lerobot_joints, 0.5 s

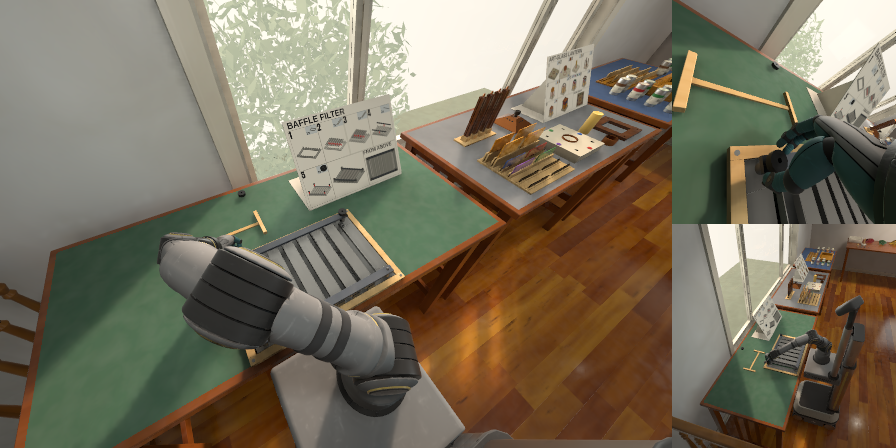R joints -63 36 -35 99 -23 47 96, 487 179 52, -1 0 -100, 69 -72 0, 36, tips 12 15 104, 20 64 105, 5 64 105. Torso joints 483. Base. Camera 6 121 652, 56 -33 -76, -51 -86 0
{"j1.pos": -63.0, "j2.pos": 35.7, "j3.pos": -34.6, "j4.pos": 98.5, "j5.pos": -23.4, "j6.pos": 47.2, "j7.pos": 96.1, "grip.pos": 45, "thumb_x.pos": 12.2, "thumb_y.pos": 15.0, "thumb_z.pos": 104.4, "index_x.pos": 19.9, "index_y.pos": 63.8, "index_z.pos": 105.0, "middle_x.pos": 5.4, "middle_y.pos": 63.8, "middle_z.pos": 105.3, "t1.pos": 483.3, "forward.pos": 0.0, "left.pos": 0.0, "turn_left.pos": 0.0}

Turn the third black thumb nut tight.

{"j1.pos": -52.9, "j2.pos": 22.3, "j3.pos": -27.4, "j4.pos": 115.6, "j5.pos": -35.1, "j6.pos": 15.2, "j7.pos": 64.0, "grip.pos": 34, "thumb_x.pos": 12.2, "thumb_y.pos": 20.0, "thumb_z.pos": 104.4, "index_x.pos": 19.9, "index_y.pos": 59.8, "index_z.pos": 105.0, "middle_x.pos": 5.4, "middle_y.pos": 58.7, "middle_z.pos": 105.3, "t1.pos": 483.3, "forward.pos": -0.2, "left.pos": 0.0, "turn_left.pos": 0.0}
